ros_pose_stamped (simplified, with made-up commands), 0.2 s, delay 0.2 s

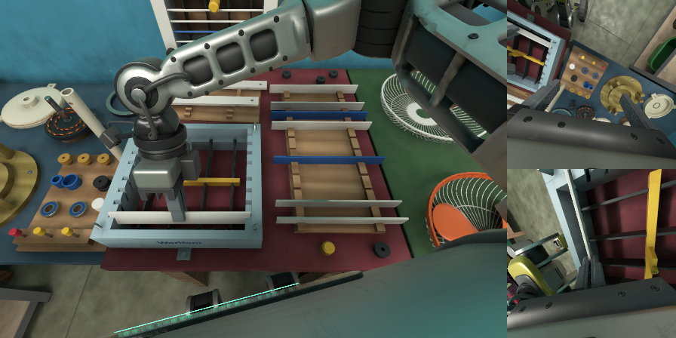R 280 74 70, -41 9 -91, 88 -21 -42, 3. L 340 350 276, 0 0 -100, 0 100 0, 110. Base. Head -13 57. Camera 108 -16 438, 52 -12 -84, -23 -97 0
right_pose: {position: {x: 0.2796, y: 0.0744, z: 0.0704}, orientation: {x: -0.765, y: -0.606, z: 0.135, w: 0.169}}
right_gripper: {position: 0.0027}
left_pose: {position: {x: 0.3401, y: 0.3503, z: 0.2764}, orientation: {x: 0.000, y: -1.000, z: 0.000, w: 0.000}}
left_gripper: {position: 0.1100}
base: {forward: 0.0000, left: 0.0000, turn_left: 0.000}
head: {pan: -0.231, tilt: 1.002}

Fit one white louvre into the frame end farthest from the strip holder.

right_pose: {position: {x: 0.2765, y: 0.0756, z: 0.0623}, orientation: {x: -0.765, y: -0.606, z: 0.135, w: 0.169}}
right_gripper: {position: 0.0004}
left_pose: {position: {x: 0.3399, y: 0.3504, z: 0.2764}, orientation: {x: 0.000, y: -1.000, z: 0.000, w: 0.000}}
